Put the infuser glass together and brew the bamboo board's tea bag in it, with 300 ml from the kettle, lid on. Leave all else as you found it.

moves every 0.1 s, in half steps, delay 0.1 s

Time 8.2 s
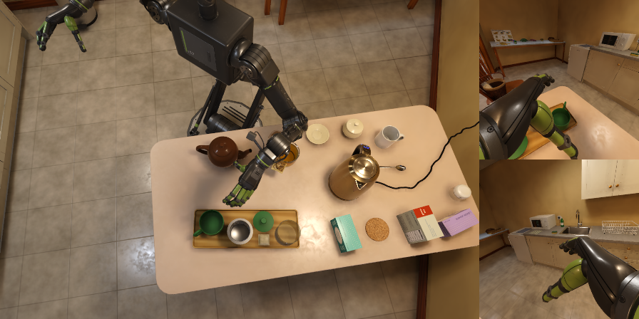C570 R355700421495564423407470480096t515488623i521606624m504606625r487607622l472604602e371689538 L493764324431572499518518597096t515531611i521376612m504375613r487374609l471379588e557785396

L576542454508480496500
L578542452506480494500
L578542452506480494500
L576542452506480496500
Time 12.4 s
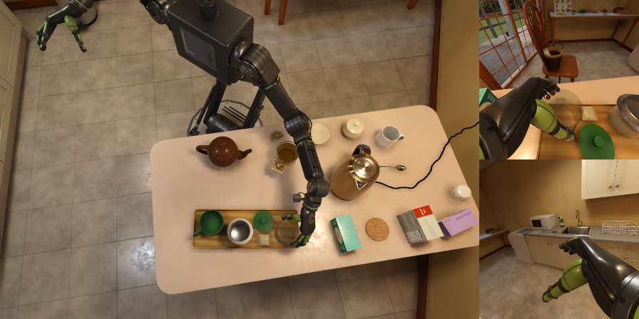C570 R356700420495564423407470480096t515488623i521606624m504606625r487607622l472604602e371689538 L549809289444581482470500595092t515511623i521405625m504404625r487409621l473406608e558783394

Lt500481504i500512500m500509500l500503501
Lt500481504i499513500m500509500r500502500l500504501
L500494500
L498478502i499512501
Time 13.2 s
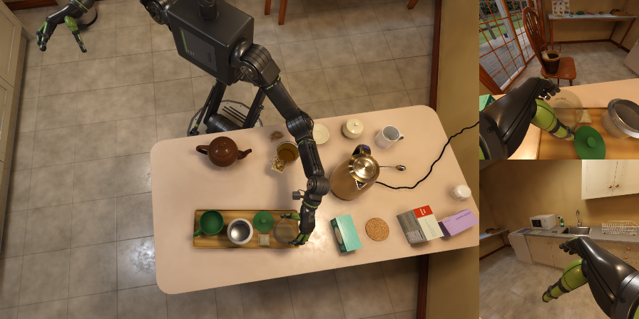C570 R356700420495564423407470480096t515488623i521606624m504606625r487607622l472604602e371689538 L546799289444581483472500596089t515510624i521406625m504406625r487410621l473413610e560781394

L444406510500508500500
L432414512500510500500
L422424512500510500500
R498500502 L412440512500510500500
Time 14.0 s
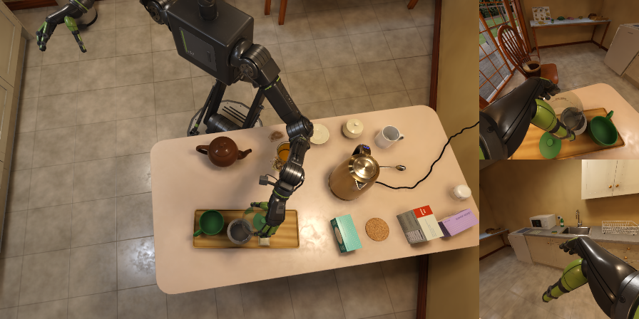C570 R356701420495564423407470480096t515488623i521606624m504606625r487607622l472604602e371689538 L512773294443581492486501599089t515510624i521406625m504406625r487410621l473413610e559774384

L394494515500514502500t499482504
L394496515500514500500
L396500514500514500500
L400510514498514502500
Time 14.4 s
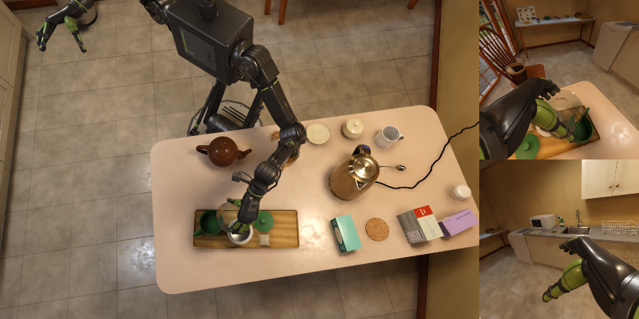C570 R355701420495564423407470480096t515488623i521606624m504606625r487607622l472604602e371689538 L489773298442581498497500600091t514511623i521406625m504405625r487410621l473413610e552774378

L410520514498512502500
L436538512500508500500
L462552506500504500500
L484566504
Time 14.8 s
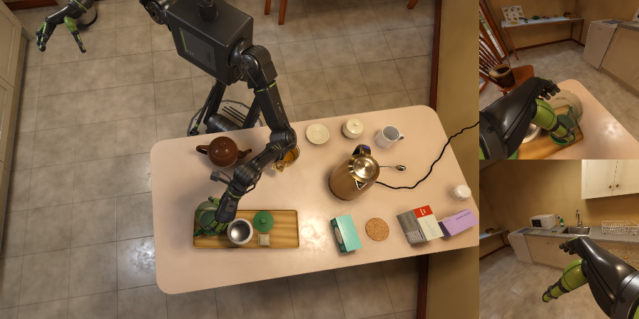C570 R355701420495564423407470480096t515488623i521606624m504606625r487607622l472604602e371689538 L471780300442581502504500600091t514511623i521406625m504405625r487410621l473413610e543778375

L498572502
L502562502
L502544502t502480504
L502520502
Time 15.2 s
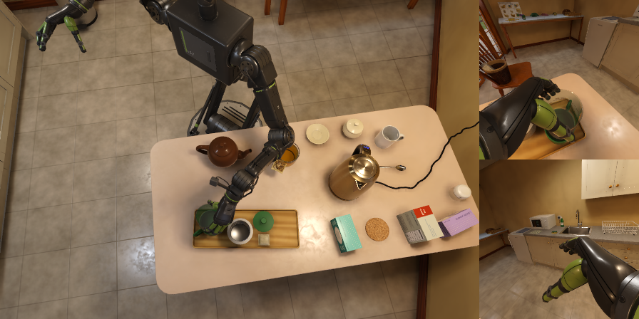C570 R355701420495564423407470480096t515488623i521606624m504606625r487607622l472604602e371689538 L470795300441581503505500600091t514511623i521406625m504405625r487410621l473413610e542783380

hold
L500496502
hold
hold
hold
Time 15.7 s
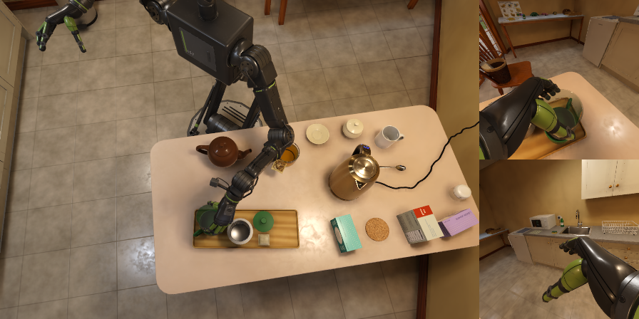C570 R355701420495564423407470480096t515488623i521606624m504606625r487607622l472604602e371689538 L470796300441581502504500600089t515509624i521406625m504406626r487410621l473413610e542784381

L502496502
Lt499483503i500513500
L504496502
hold
hold
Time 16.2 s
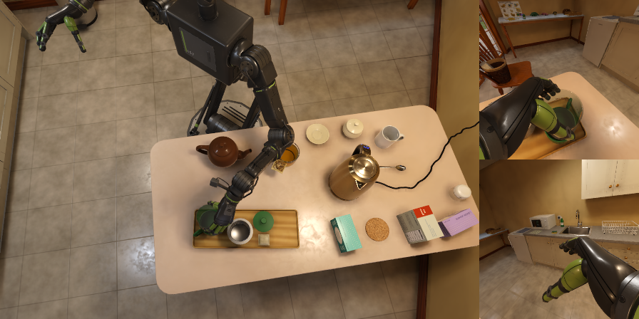C570 R355701420495564423407470480096t515488623i521606624m504606625r487607622l472604602e371689538 L471796300441581502504500600089t514510624i521406625m504406626r487410621l473413610e542784381

hold
hold
L504498500
L506500500
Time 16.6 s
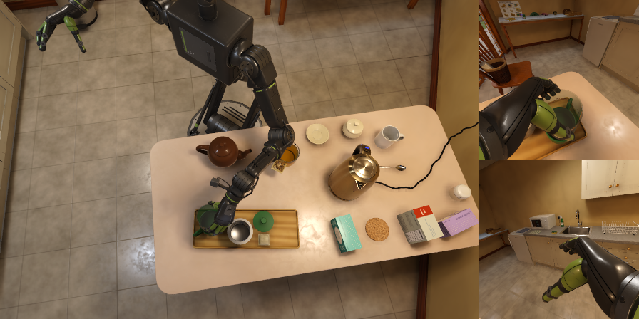C570 R355701420495564423407470480096t515488623i521606624m504606625r487607622l472604602e371689538 L471796300441581502504500600089t514510624i521406625m504406626r487410621l473413610e542784381

L506502500t502482504i499512501m501509499
L504502500
L502504500
L500506502
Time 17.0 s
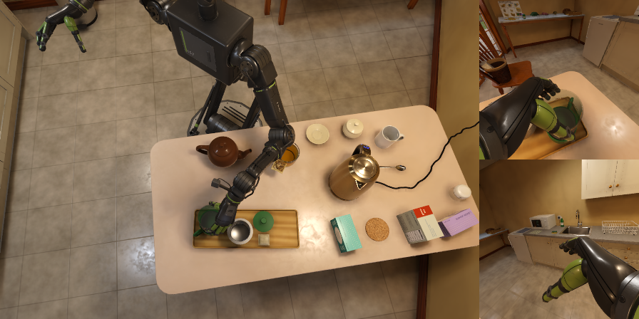C570 R355701420495564423407470480096t515488623i521606624m504606625r487607622l472604602e371689538 L472797300441581502504500600090t515511623i521406625m504406625r487410621l473413610e542784382

L500508502
L502508502t500482504
L502508502
L500508502
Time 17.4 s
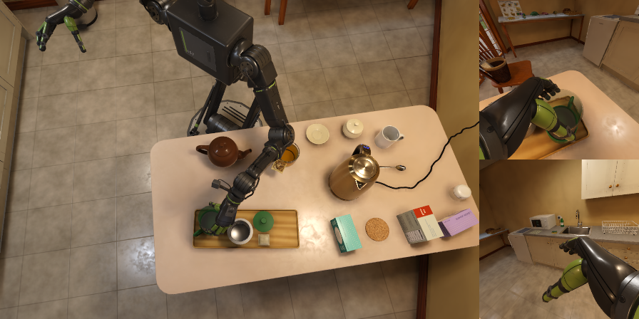C570 R355701420495564423407470480096t515488623i521606624m504606625r487607622l472604602e371689538 L472800300441581502504500600090t515511623i521406625m504406625r487410621l473413610e542785383

L500508502
L500508502
L502508502
L502508502
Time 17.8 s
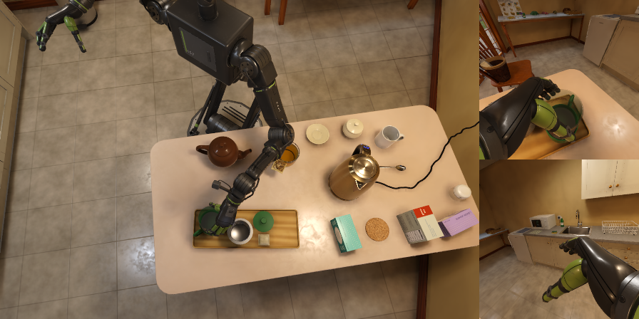C570 R355701420495564423407470480096t515488623i521606624m504606625r487607622l472604602e371689538 L472802300441581502504500600091t515512623i521406625m504406625r487410621l473413610e542786383

L500508500
L500506500
L500506502
L502508502t499481504
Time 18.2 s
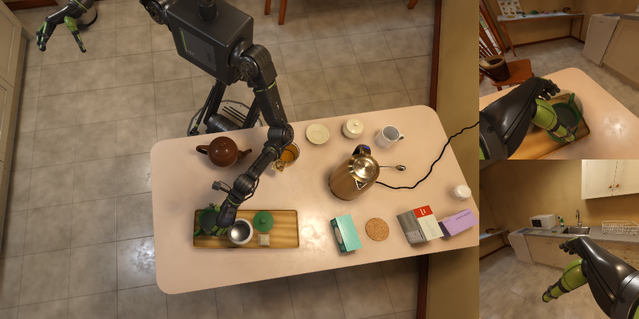C570 R355701420495564423407470480096t515488623i521606624m504606625r487607622l472604602e371689538 L472805300441581502504500600091t515512623i521406625m504406625r487410621l473413610e542786384

L502508502
L500508502
L500508502
L500508502
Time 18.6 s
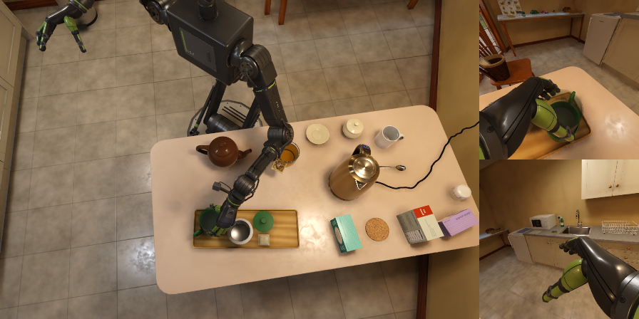C570 R355701420495564423407470480096t515488623i521606624m504606625r487607622l472604602e371689538 L472807300441581502504500600090t514511623i521406625m504406625r487410621l473413610e542787385

L502508502
L502512502
L500496502
Lt496482504
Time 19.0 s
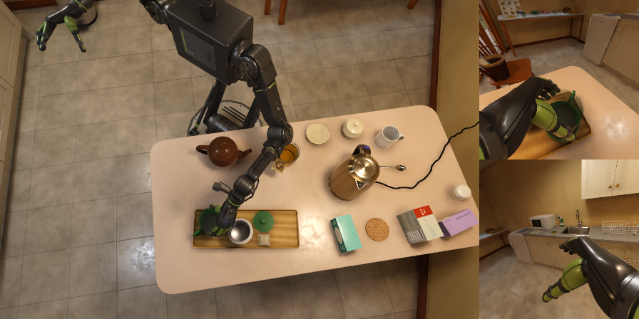C570 R355701421495564423407470480096t515488623i521606624m504606625r487607622l472604602e371689538 L472808300441581502504501600090t517510624i521406625m504406625r487410621l473413610e541787385

hold
hold
L502498502
hold
Lt499487503i500508501m500506500
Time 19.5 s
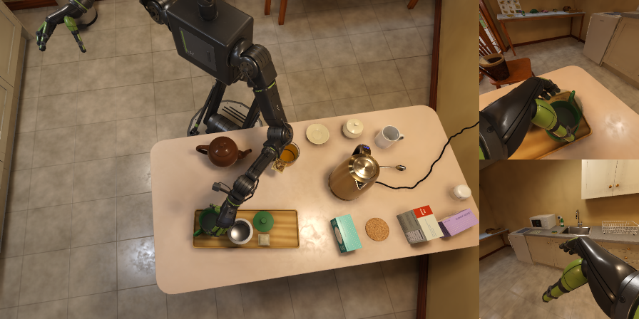C570 R355701420495564423407470480096t515488623i521606624m504606625r487607622l472604602e371689538 L472808300441581503504500600091t515512623i521406625m504406625r487410621l473413610e541787385

Lt500497501i500502500m500502500r500501500
L502494502t500501499i500499500m500499500r500499500l500499500
L506478502t500503499i500497500m500496500r500496500l500497499
L512458500t500505498i500493500m500493500r500493500l500494498
L520448498t500512493i500477491m500479494r500476495l499475486
